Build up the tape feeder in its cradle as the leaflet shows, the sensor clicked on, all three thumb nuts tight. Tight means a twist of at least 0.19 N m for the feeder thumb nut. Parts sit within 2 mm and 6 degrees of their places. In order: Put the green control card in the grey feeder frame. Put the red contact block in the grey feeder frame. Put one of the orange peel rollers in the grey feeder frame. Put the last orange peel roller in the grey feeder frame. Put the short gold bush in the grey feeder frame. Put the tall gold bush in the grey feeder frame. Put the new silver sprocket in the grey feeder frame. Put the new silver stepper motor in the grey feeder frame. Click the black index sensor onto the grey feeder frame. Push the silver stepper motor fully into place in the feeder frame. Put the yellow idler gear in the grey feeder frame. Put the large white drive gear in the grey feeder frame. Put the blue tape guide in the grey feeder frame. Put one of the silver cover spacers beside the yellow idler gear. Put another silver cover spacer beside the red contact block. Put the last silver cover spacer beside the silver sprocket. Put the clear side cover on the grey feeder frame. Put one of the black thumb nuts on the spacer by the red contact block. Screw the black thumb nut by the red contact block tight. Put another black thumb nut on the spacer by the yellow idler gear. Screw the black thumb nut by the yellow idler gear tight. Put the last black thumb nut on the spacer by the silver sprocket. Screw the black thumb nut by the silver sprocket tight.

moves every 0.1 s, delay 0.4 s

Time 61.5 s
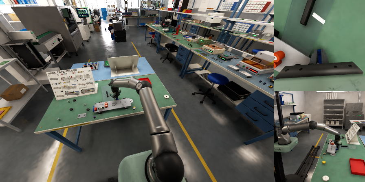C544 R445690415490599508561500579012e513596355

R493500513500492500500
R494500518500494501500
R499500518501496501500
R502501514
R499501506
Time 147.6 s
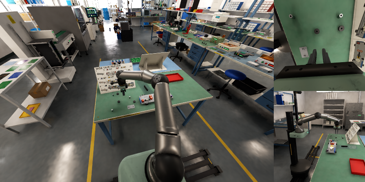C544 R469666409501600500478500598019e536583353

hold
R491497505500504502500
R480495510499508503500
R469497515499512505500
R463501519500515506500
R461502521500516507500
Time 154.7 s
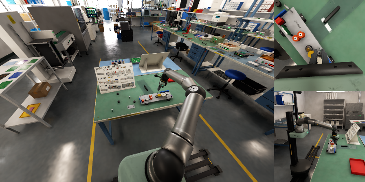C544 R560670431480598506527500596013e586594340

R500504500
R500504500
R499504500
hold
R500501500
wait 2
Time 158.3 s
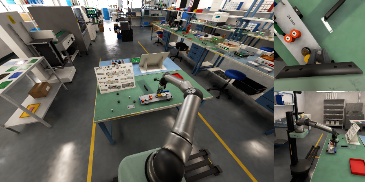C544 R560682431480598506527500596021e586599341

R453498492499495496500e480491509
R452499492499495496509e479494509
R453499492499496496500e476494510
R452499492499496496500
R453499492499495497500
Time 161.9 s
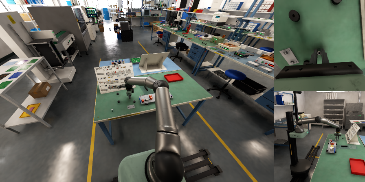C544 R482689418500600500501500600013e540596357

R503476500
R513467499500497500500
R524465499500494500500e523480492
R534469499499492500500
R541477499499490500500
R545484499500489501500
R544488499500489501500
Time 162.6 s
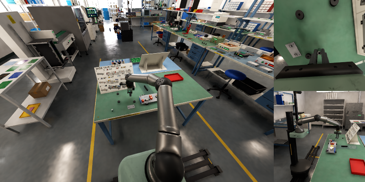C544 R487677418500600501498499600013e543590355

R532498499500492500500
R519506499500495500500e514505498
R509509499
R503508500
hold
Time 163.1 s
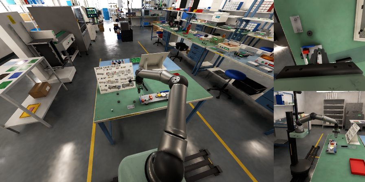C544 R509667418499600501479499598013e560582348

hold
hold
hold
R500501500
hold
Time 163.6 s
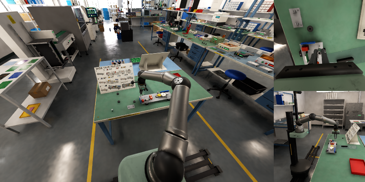C544 R512671417499600500476499597013e564584348

hold
hold
R500501500
R501503500
R501505500
R500505500
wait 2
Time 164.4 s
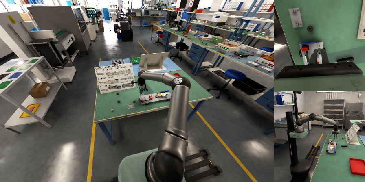C544 R512671417499600500476499597013e564584348

hold
R500505501
R500510500
R500512500
R500511500
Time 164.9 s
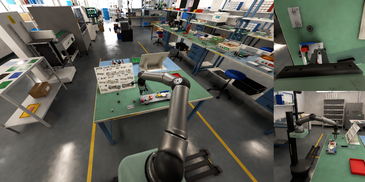C544 R512673417499600500476499597013e564585348

R500511500
R500511500
R500512500
R501511500
R500506500
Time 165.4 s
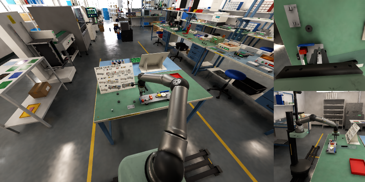C544 R512677417499600500476499597013e564587349

hold
hold
R500500500499500500514
R500500500499500500508
hold
hold
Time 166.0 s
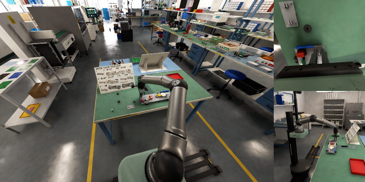C544 R512683418499600500476499597013e563590350

hold
hold
R500488500e503495497
R497476498e503489495
R484474490501503500500
R469480482500507500500
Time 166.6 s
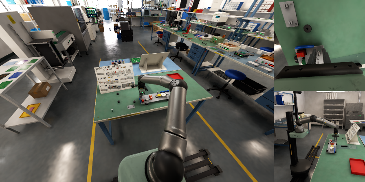C544 R512683417499600500476500597021e563590350

R461488478500508500500
R458494476500509500500e481488501
R457497475500509500500e479491502
R457499475500509500509e476491502
R458499474499509500500e474492502
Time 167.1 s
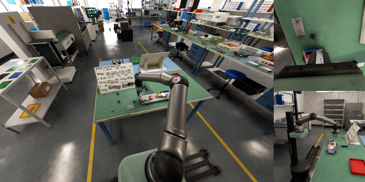C544 R503672412499600500483500599021e561583348

R457499475499509500500e473493502
R457499475500509500500e472495502
R458499475500509500500
R458499475500509500500
R457499475500509500500
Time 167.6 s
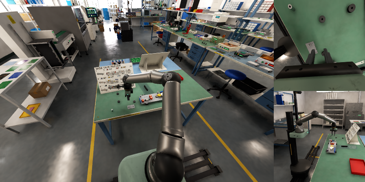C544 R479671398499600500501500600030e549577349

R457500475500509500500e468500499
R460501476500508499500e469502499
R468503481499507500500e474503499
R477506487500505500500e482504500
R489508494500502500500e490505501
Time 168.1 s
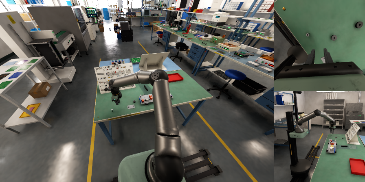C544 R455670384500600501518499598030e531573349

R497507498
R500504500
hold
hold
hold
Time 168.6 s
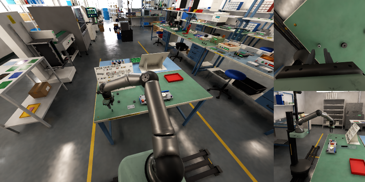C544 R442673376501600500528500596030e519575349

hold
R501513500
R501526500
R500530500
R500526499
R500520499
R500511500e500508503
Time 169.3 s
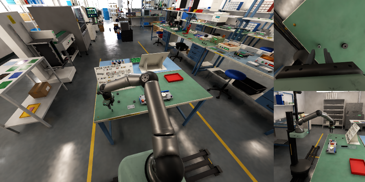C544 R442676376500600500527500596030e518577349

R500505500
hold
hold
R500499501500500500470
hold
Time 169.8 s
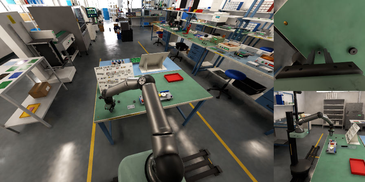C544 R442688376500600500527500596030e516583352

R500500500
hold
hold
hold
R502487500
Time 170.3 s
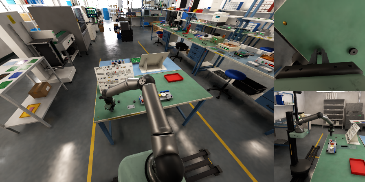C544 R442689376500600500527500596013e516584352

R505474501500501500500
R519469505500504500500
R533471509500508500500e531477494
R544479512500510500500e537480494
R548487513499510500500e537484493
R550493513499511500500e536487492
R551496513500511500500e534489492
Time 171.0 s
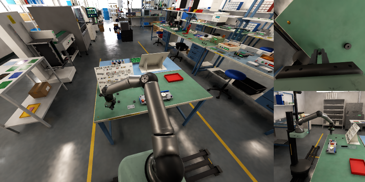C544 R446680377500600501530499595013e521577350

R551497513500511500500e532490491
R550497514500511500500e531492490
R550496514500511499500e530493490
R551496513500511499500
R551497513500511500500
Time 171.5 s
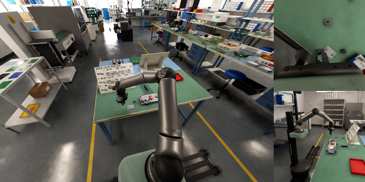C544 R473672384500600500549500587013e541568345

R550497513500510500500
R551497514500511500500e526499489
R550497514500511500500e526501490
R551497514500511499500e523501490
R550496514500511499500e521502490
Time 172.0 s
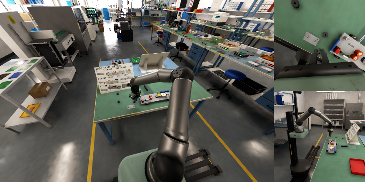C544 R501671392500600500566500575013e558564339

R550497513500511500500
R551497513500511500500
R551497513500511500500
R550496513500510500500e518507494
R551496514500510499500e518510495
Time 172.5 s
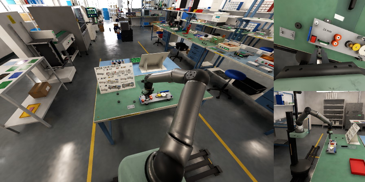C544 R530668399501600500581499559013e571564334

R551497514500511499500
R550498513500511500500
R548499513501511500500
R538505510500508500500
R524510507500505500500
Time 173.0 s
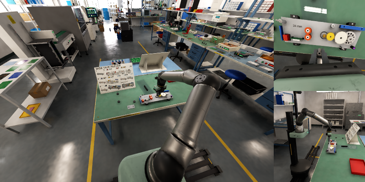C544 R555667406500600500590500543013e581567330

R511511503
R503508501
R499505500
hold
hold
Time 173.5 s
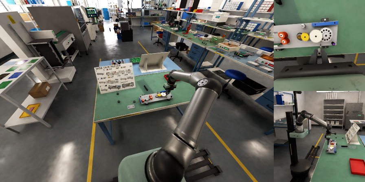C544 R581668413500600500597500525013e587574330

hold
hold
R500502500
R500504499
R500504499
R500504500e504505500
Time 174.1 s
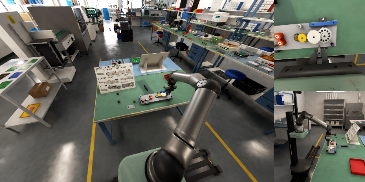C544 R581670413500600500597500525013e587575331

Re503503500
hold
hold
hold
R500501500
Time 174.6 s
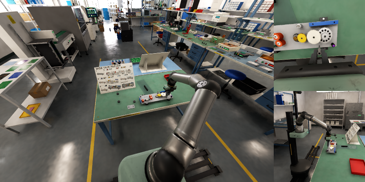C544 R581672413500600500597500525013e588577331

R500502500
hold
hold
hold
R500505500
R500509501
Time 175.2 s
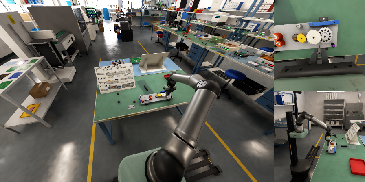C544 R581673413500600500597500525013e588577331

R500511501
R500511500
R500511500
R501511500
R501511500
R500510500
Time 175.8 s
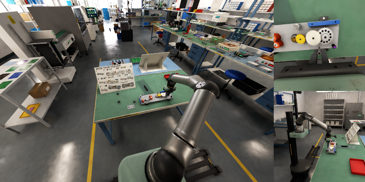C544 R581676413500600500597500525013e588579332

R500506500
R500502500
hold
hold
R500500500500501500515
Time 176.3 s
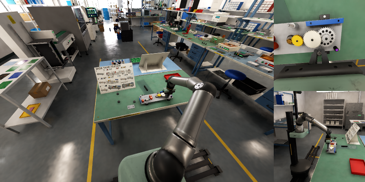C544 R581683413500600500597500525013e588582333

R500499500500501500508
hold
hold
hold
hold
hold
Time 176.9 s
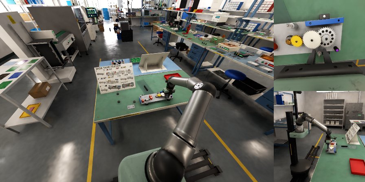C544 R581683413500600500597500524024e588582334

R500488500
R498477502501499500500
R488473511505499501500e498489495
R476475522508498502500
R467482529510497503500
R463490533512497504500
R462496534513497504500
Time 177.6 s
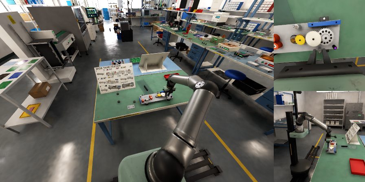C544 R580676414500600502597499525021e588579332

R461498534513497504509
R460498534513496504500e490508511
R461498534513496504500e490510511
R462497533513497505500e488510512
R461498533513497505500e487512513
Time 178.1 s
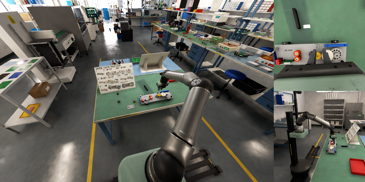C544 R563669429494598520596500529021e582577335

R462500533513497505500
R464504531513497505500
R474509523509498503500
R485513514505499502500
R493512506503499501500
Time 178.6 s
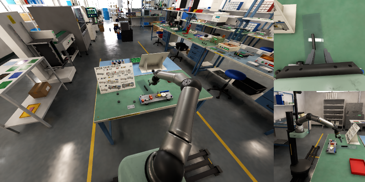C544 R539668450483588545593500536030e575583342

R498509501
R500504500
hold
hold
hold
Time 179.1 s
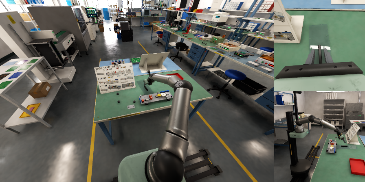C544 R529672459477581554592500539030e569590348

hold
R500513500
R500526501
R500531501
R500527500
R501519499
R501511500
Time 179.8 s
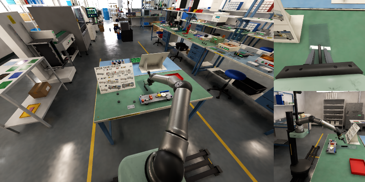C544 R529676459477581554592500539030e569592349

R500504500
hold
R500500500
R500500500500500500470
hold
